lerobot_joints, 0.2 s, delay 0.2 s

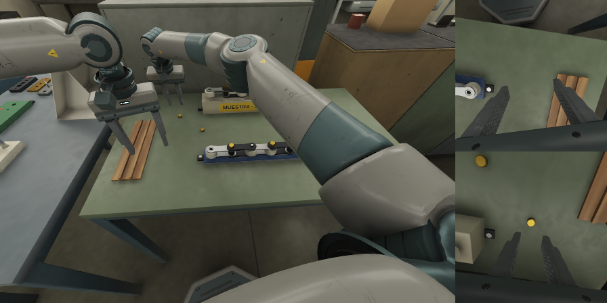R joints 96 1 -105 39 -86 77 -126, 851 -55 88, 23 -7 -97, 26 97 0, 38. L joints 106 25 -93 110 -75 88 -96, 526 59 172, 0 0 -100, 0 100 0, 80. Torso joints 671. Camera 130 -27 533, 61 -24 -75, -36 -93 0
{"right_j1.pos": 96.0, "right_j2.pos": 1.0, "right_j3.pos": -105.4, "right_j4.pos": 39.3, "right_j5.pos": -85.9, "right_j6.pos": 76.6, "right_j7.pos": -126.2, "right_grip.pos": 30, "left_j1.pos": 106.1, "left_j2.pos": 25.1, "left_j3.pos": -93.4, "left_j4.pos": 110.3, "left_j5.pos": -75.3, "left_j6.pos": 88.0, "left_j7.pos": -95.5, "left_grip.pos": 62, "t1.pos": 671.3}

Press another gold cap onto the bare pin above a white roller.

{"right_j1.pos": 96.1, "right_j2.pos": 1.3, "right_j3.pos": -105.4, "right_j4.pos": 40.0, "right_j5.pos": -85.9, "right_j6.pos": 76.5, "right_j7.pos": -125.9, "right_grip.pos": 30, "left_j1.pos": 106.0, "left_j2.pos": 24.9, "left_j3.pos": -93.4, "left_j4.pos": 110.1, "left_j5.pos": -75.3, "left_j6.pos": 88.0, "left_j7.pos": -95.5, "left_grip.pos": 62, "t1.pos": 671.3}
